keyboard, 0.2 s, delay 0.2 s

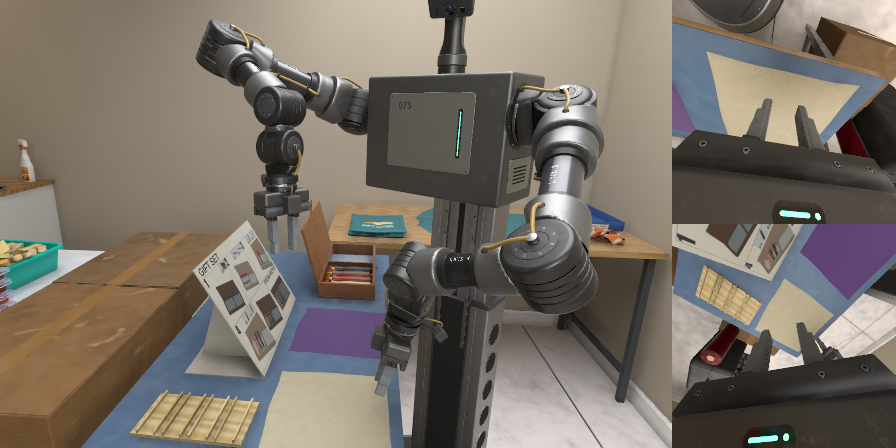R -108 296 874, 2 100 -4, 74 1 67, 35. L 98 547 759, -25 97 2, -8 0 -100, 34. Base. Camera 622, 0 27 96, 100 -1 0

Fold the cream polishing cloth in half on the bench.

R> f39 s14 q8 j1
